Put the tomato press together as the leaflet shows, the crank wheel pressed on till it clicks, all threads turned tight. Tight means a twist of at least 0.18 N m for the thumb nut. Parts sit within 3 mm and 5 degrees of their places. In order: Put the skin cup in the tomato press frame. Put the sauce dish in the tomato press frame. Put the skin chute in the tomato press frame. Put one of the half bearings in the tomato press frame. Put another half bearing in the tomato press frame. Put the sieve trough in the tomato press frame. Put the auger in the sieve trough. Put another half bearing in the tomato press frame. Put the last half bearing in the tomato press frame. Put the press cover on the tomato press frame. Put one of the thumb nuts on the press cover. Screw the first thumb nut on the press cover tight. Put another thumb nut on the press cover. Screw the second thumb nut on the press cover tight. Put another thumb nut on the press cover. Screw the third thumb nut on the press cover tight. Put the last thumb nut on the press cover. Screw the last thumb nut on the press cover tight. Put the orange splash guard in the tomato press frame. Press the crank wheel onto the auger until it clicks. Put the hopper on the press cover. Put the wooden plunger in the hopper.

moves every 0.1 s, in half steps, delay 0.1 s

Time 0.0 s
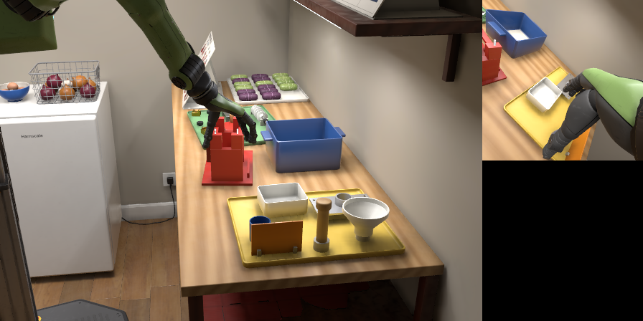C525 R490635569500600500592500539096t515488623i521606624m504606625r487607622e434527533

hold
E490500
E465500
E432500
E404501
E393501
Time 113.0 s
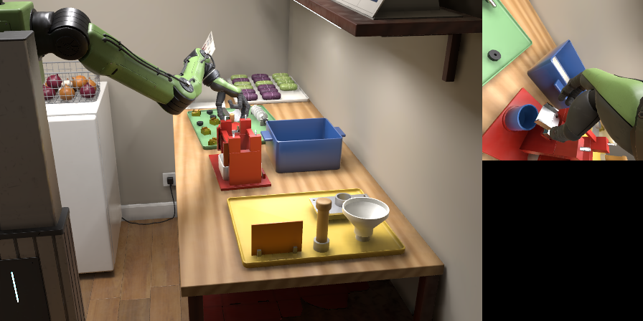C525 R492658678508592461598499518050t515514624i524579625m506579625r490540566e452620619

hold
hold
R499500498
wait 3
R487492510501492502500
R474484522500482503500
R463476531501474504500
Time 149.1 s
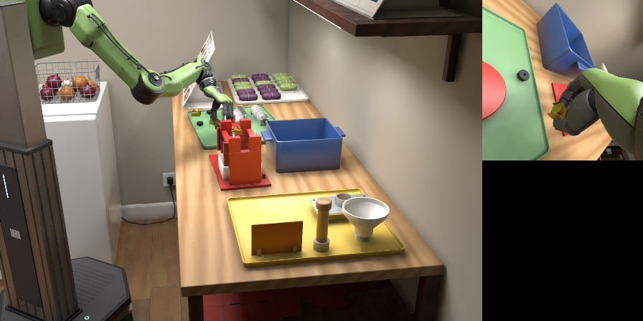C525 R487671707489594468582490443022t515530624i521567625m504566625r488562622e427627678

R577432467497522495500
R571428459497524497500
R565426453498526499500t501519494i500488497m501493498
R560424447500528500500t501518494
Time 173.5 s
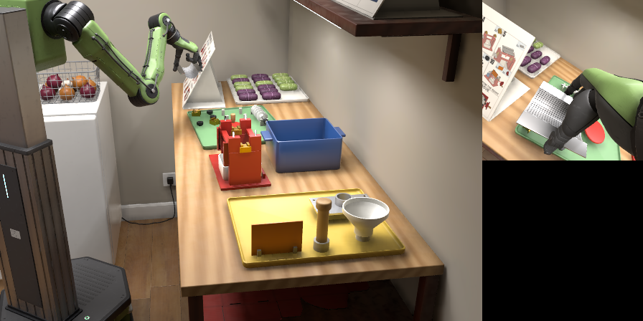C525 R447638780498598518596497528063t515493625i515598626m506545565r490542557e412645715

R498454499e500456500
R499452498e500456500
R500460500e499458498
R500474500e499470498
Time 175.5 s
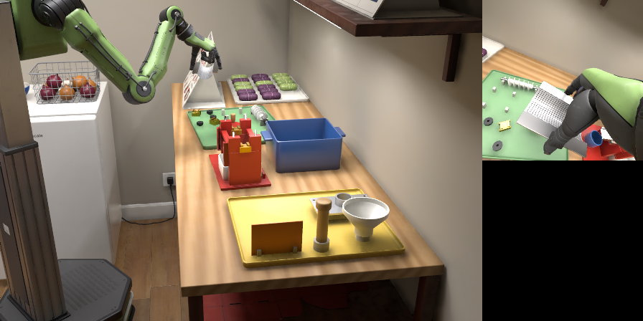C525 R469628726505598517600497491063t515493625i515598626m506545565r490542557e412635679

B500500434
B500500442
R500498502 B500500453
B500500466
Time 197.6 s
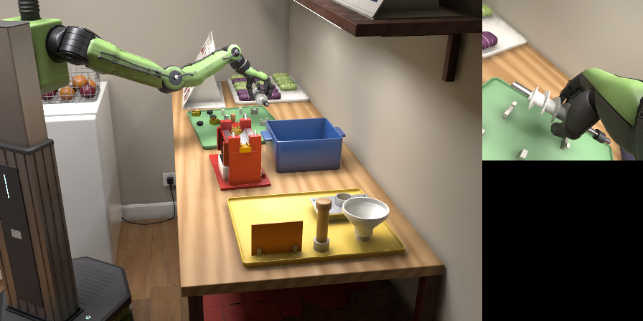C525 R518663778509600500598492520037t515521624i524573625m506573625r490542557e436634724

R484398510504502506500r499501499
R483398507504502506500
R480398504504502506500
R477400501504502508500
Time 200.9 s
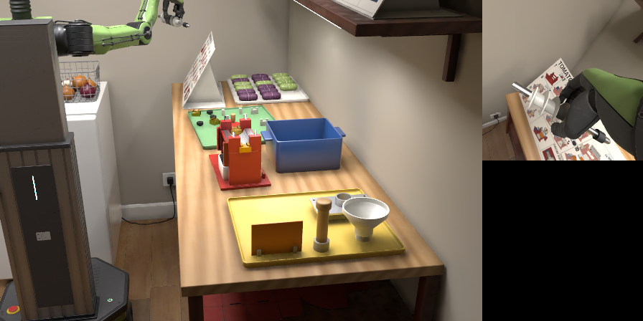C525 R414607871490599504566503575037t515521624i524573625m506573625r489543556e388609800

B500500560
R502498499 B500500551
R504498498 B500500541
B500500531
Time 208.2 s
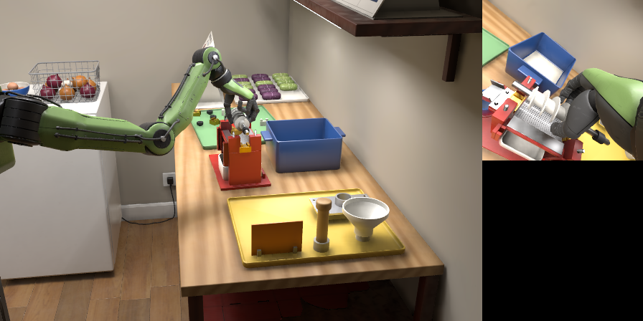C525 R498649645498600499598503519037t516521624i524572625m506573625r489543556e438644593

R500518500
R500518500498500499500
R498520499
R497520501499500497500
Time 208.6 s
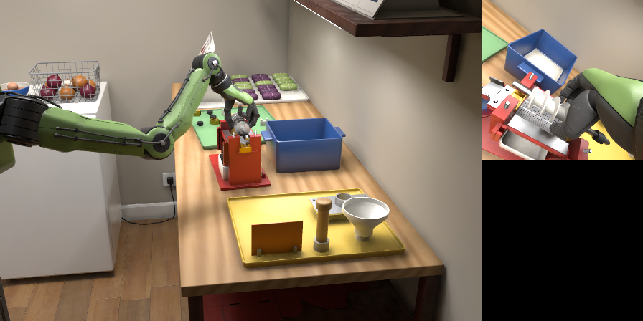C525 R498653644498600498598502518037t516521624i524572625m506573625r489543556e438646592

R497520501
R498520499
R500516500
R500508500t501522495
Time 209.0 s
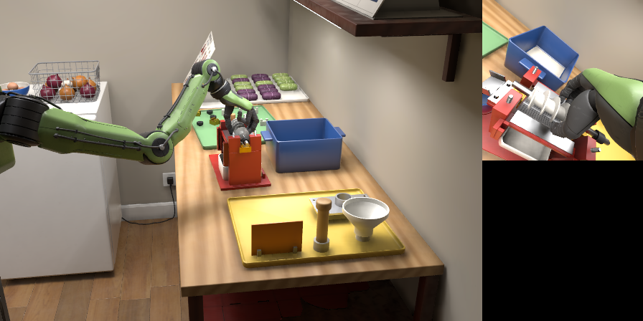C525 R498657645500600498598501518037t516521624i524572625m506573625r489543556e437649590

R498502499500500500500
hold
hold
R500500500t501520495i499490498m500491497
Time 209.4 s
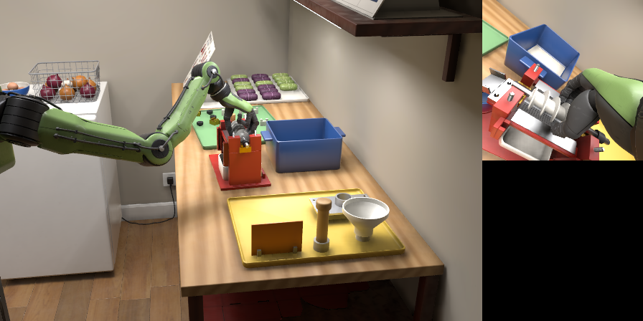C525 R498658645500600498598501518037t515520624i524572625m507573625r489543556e437650590

Rt500509498i499495499m500496499
Rt500499500i500501500m500501500
Rt500498500i500502500m500502500
Rt500498500i500503500m500503500
Rt500497500i500504500m500504500
Ri500504500
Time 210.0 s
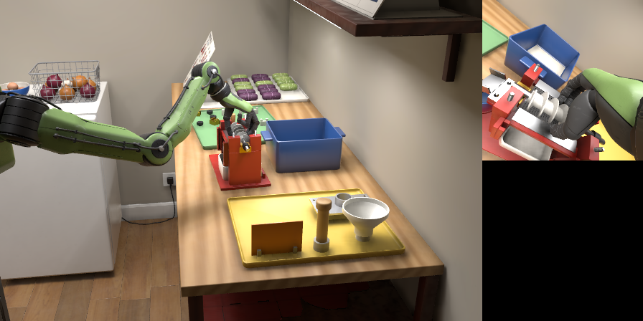C525 R498658645500600498598501518045t515517624i524576625m507577625r489543556e437650590

Rm500501500
hold
R500488500
R500472500
R500454500502498501500r500499503
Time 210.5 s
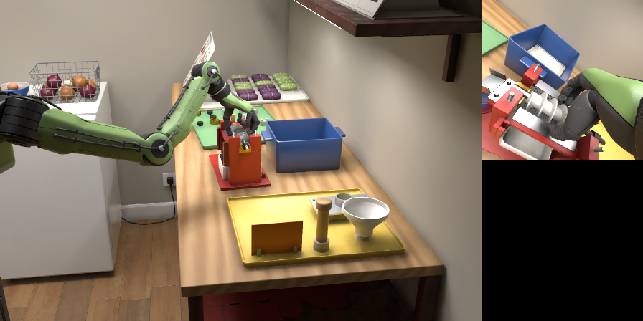C525 R498656645500600498598501518047t515515624i524578625m507577625r489543556e438648591

R500442500504498502500r500499505
R499452497m500501500r500499506
R499478497r501499506
R500496500r501499505
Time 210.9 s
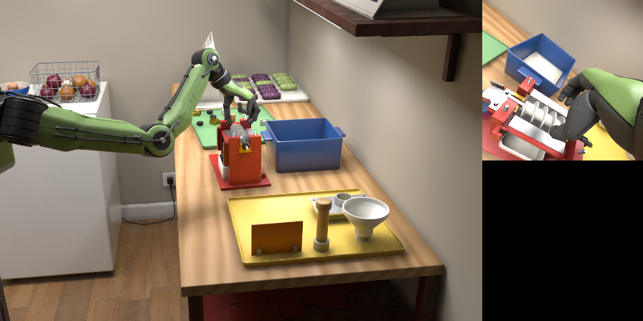C525 R498647644499600500598501519047t515515624i524578625m507578625r489542561e439643593

hold
Rr500499502
hold
Rt500494500i500506500m500506500
Rt500486500i500515500m500514500
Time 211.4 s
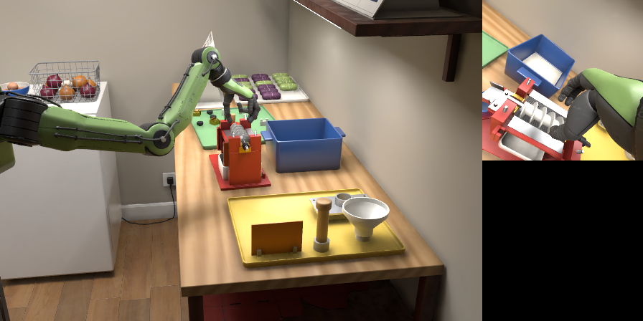C525 R498647644499600500598501519050t515514624i524579625m507579625r490540566e439643593

Rt500478500i500522500m500522500
Rt500479499i500520500m500521500
hold
Rt500495499
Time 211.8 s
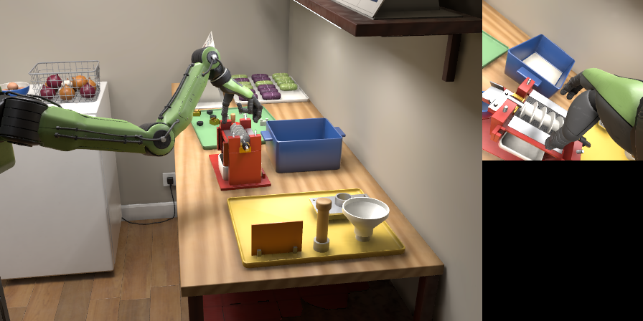C525 R498647644499600500598501519095t515492624i524602625m507602626r490540566e439643593

Ri500501500
hold
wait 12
R499504502
R499516508501500498500
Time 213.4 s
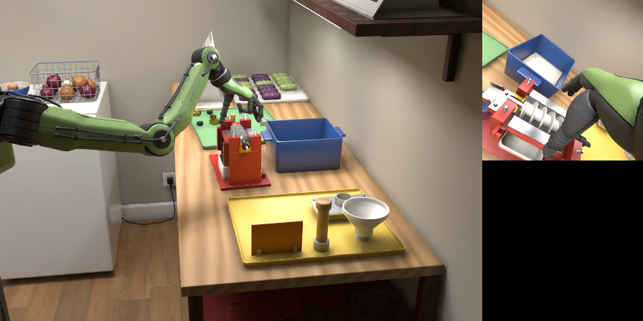C525 R498647644499600500598501519096t515489624i524604625m507605625r490540566e439643593

R499528513
R500534511
R499536506500502500500
R499536502
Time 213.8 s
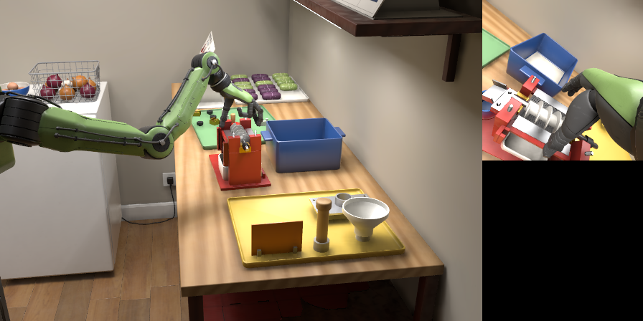C525 R498653646500600500598500519096t515489624i524604625m507605625r490540566e437647592

R497534501
R496526500500502500500
R496516500
R494506498
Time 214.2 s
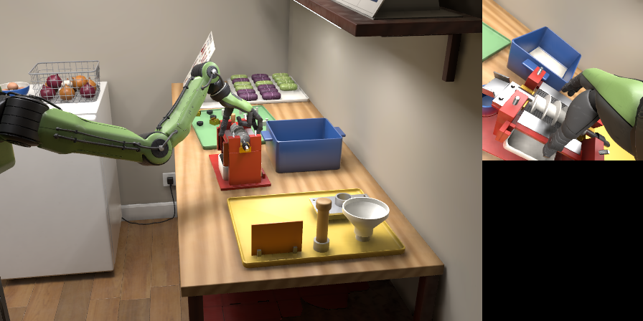C525 R497659647500600500598500517096t515489624i524604625m507605625r490540566e437650591

R494502498
R494500498
hold
R496500500500500500500m499498500
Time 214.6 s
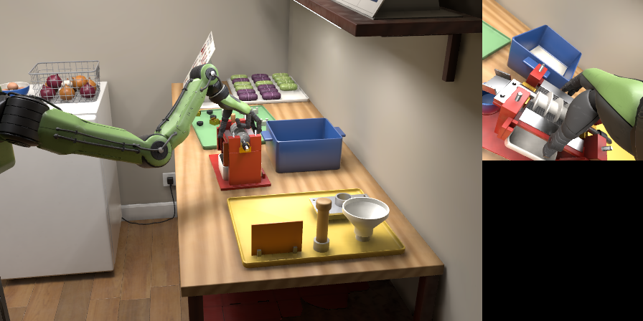C525 R496660646500600500599500517096t515489624i524605625m507606625r490540566e436651591

R494500499
hold
R500500500i499498500
R506496501m500498501
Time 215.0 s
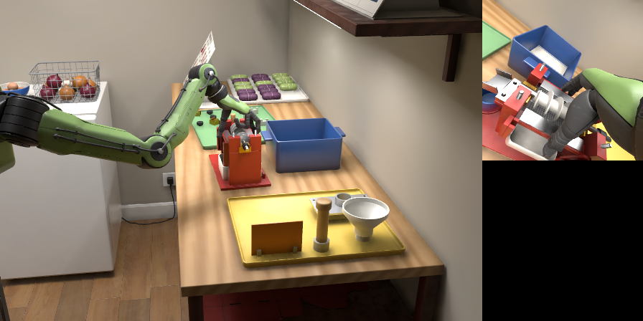C525 R496660646500600500598500517096t515489624i524605625m506605625r490540566e436651590

R508488501500498500500m500498501
R506470501
R503452497502498501500i501501500m500501500
R504442491501498503500
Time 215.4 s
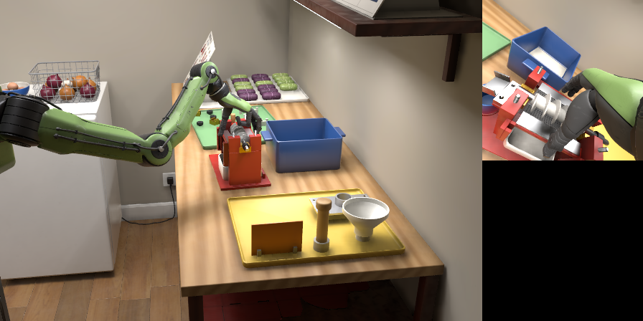C525 R497654646500600500598500518096t515489624i523603625m506603626r490540566e437648592

R505446489499498502500
R503468493
hold
hold
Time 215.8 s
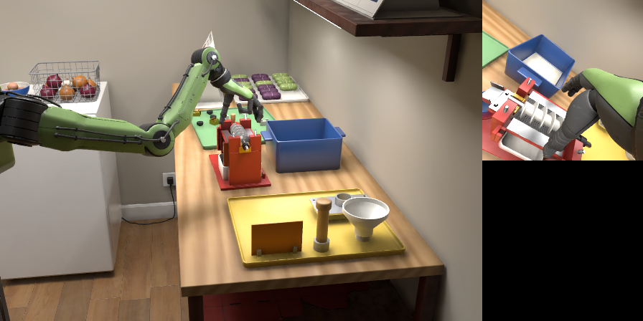C525 R498647644499600500598501519096t515489624i524604625m506604626r490540566e439643593

hold
hold
R500478500502498501500
R503458497504498500500
R518452479506506496500
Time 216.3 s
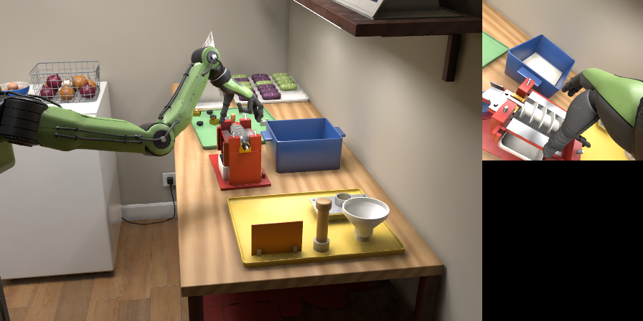C525 R498644645499600501598501520096t515489624i524604625m506604626r490540566e439641594

R534466456506514492500
R554482434506522485500
R564498421506526481500
R565502415506528476500
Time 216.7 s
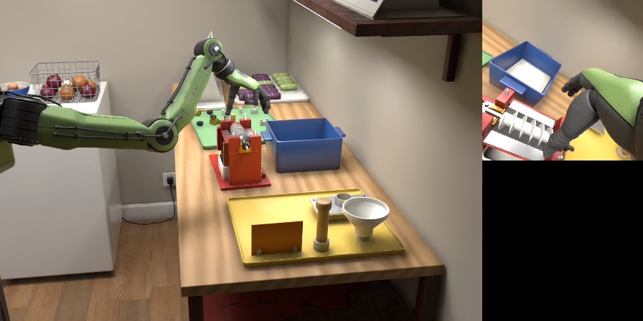C525 R509638632509599505599490506096t515489624i524604625m506604626r490540566e444640585

R560502415504528476500
R554510419503526473500
R551522422504524471500
R547536426503522468500
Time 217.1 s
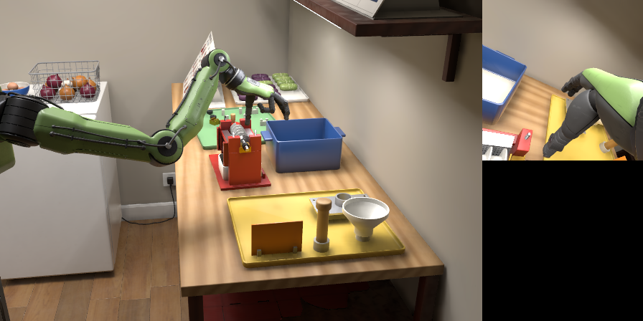C525 R521640615529596504595472486096t515489624i524604625m506605626r490540566e448644568

R541546430501516468500
R531552442500508465500
R522556453501502468500
R512566472502498481500
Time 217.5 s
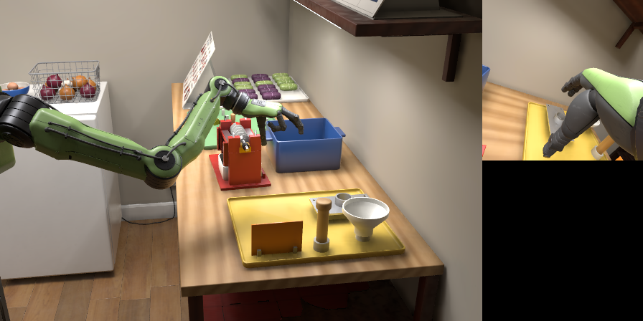C525 R529649604549587501585452479096t515489624i524604625m506605626r490540566e448646545

R504572491502496494500
R500550500
hold
R499502502500500500500
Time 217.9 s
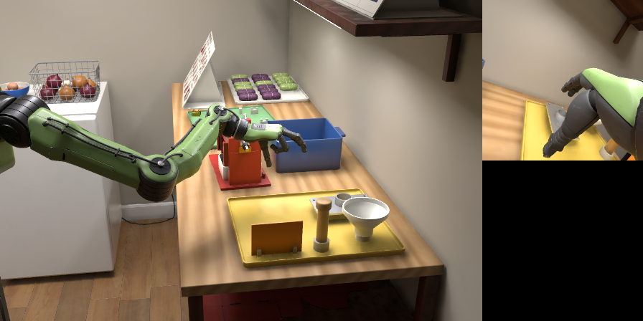C525 R530660601554584504583448480096t515489624i524604625m506605626r490540566e447647540

hold
R500500500
hold
R500492500
R497482501e501488503
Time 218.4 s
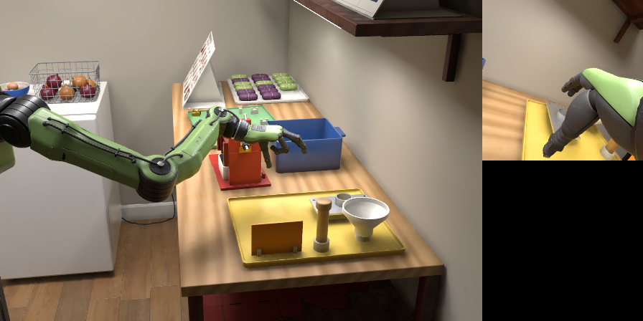C525 R530660601554584504583448481096t515489624i524604625m506605626r490540566e447647540

R497472501e500474500
R498462499e500462500
R501452498e500456500
R500444500e501452503
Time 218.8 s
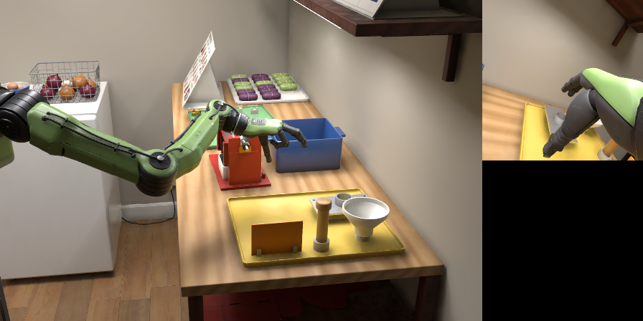C525 R530654601554584504583448480096t515489624i524604625m506605626r490540566e447640540

R500446500e501452503
R498450499e500454500
R498454499e500454500
R498456499e500454500
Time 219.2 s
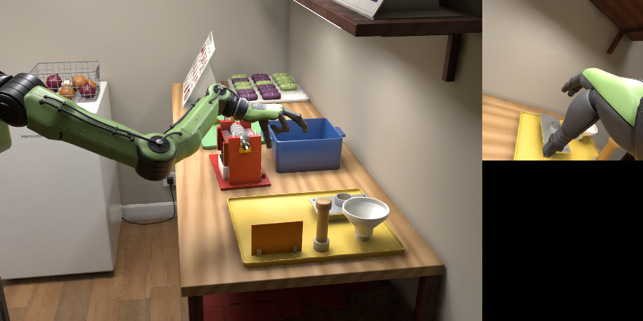C525 R530642601554584503583448480096t515489624i524604625m506605626r490540566e447630541

R500454500e500454500
R500452500e500454500
R500454500e500454500
R498454499e500454500
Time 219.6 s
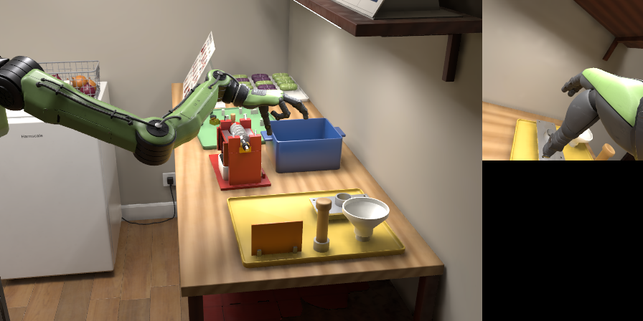C525 R530632601554584503583448480096t515489624i524604625m506605626r490540566e447620541

R498452499e500454500
R498452499e500454500
R500452500e500454500
R500454500e500454500
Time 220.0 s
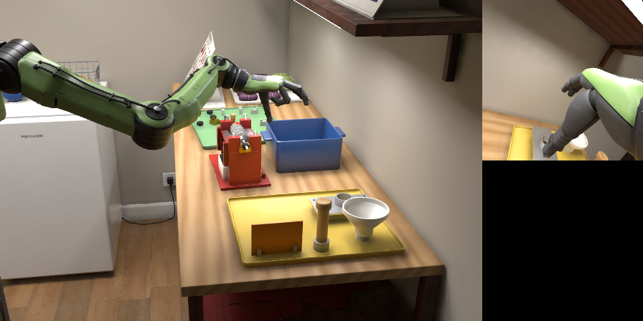C525 R530623601554584503583448480096t515489624i524604625m506605626r490540566e447610541

R500454500e500454500
R498460499e499456497
R498468499e499460497
R500478500e499474497
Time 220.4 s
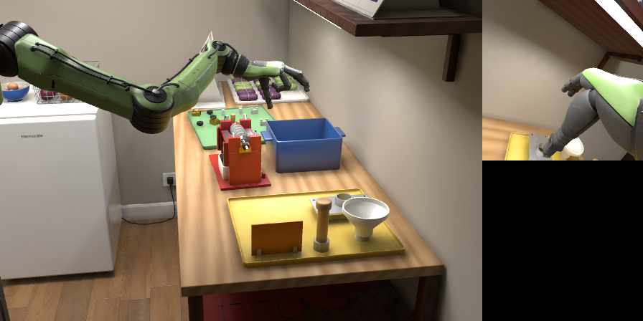C525 R530614601554584504583448480096t515489624i524604625m506605626r490540566e447601540

hold
R500498500
hold
hold
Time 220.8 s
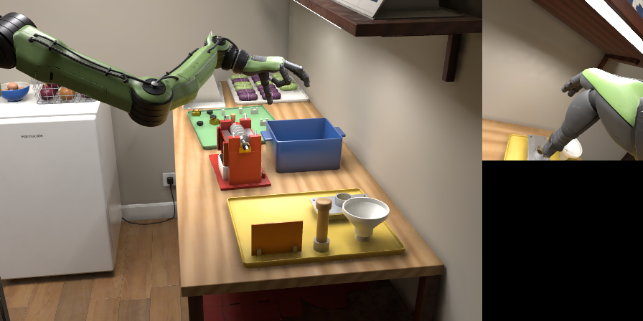C525 R530612601554584504583448480096t515489624i524604625m506605626r490540566e447599540

hold
B502500502
B509500508
B519500516
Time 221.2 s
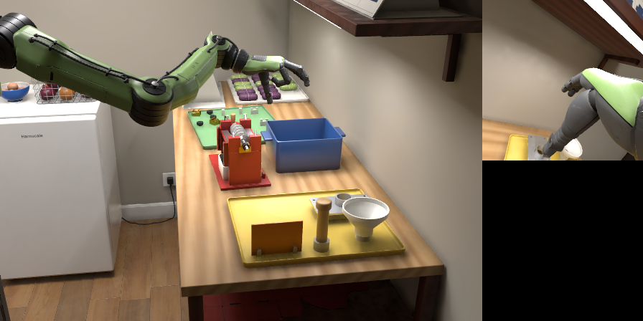C525 R530611605554584505583448481096t515489624i524604625m506605626r490540566e448599542

B529501525
R501502512 B538501534
R499502511 B546502541
B554502546
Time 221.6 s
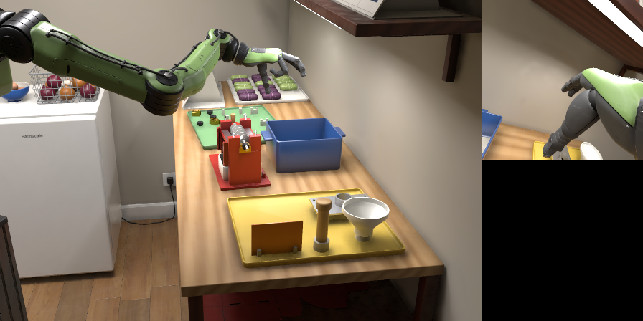C525 R529612637553584509585448489096t515490624i524604625m506605626r490540566e453600568

R498500504500500500500 B560503551
B565503555
B568504560
R497498505 B570504561
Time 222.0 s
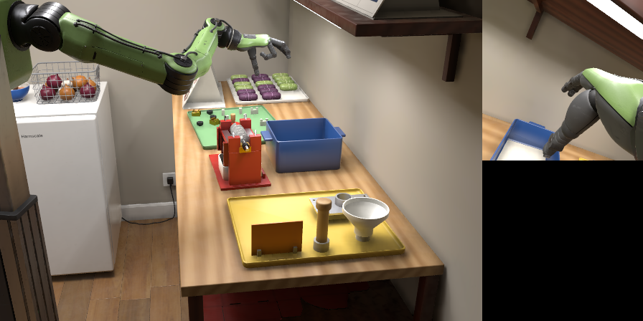C525 R518612703550584519585448505096t515489624i524604625m506605626r490540566e456600615

B571504561
B570504559
B567504558
B563504555
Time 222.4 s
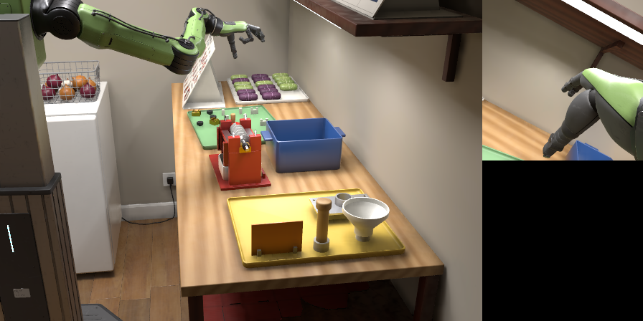C525 R497612764546584527583448520096t515489624i524604625m506605626r490540566e451600666

B558503549
R499498496 B551502543
B544502536
B535502530
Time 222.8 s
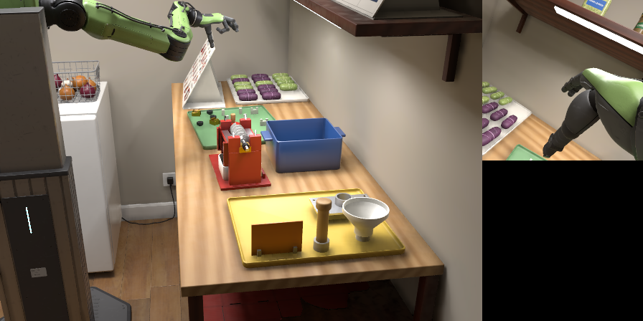C525 R477612800543584532580448529096t515489624i524604625m506605626r490540566e441600703

B526501522
B515501512
R505496492
hold
